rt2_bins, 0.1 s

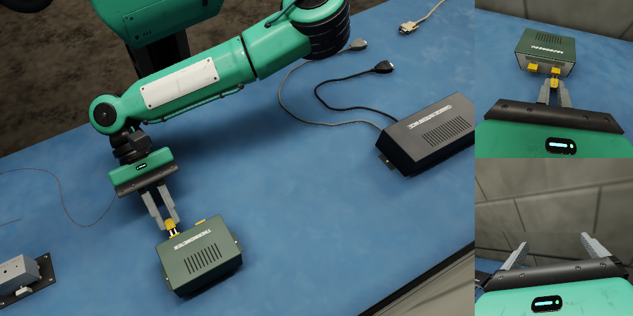R 539 -388 466, 97 23 -7, 23 -97 5, 110. L 518 -234 34, 82 -5 -57, -7 -100 0, 15. Camera 799 -227 602, -48 25 -84, 53 85 -5

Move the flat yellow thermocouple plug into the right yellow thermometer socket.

0 128 128 128 128 128 128 0 129 128 129 128 128 128 255
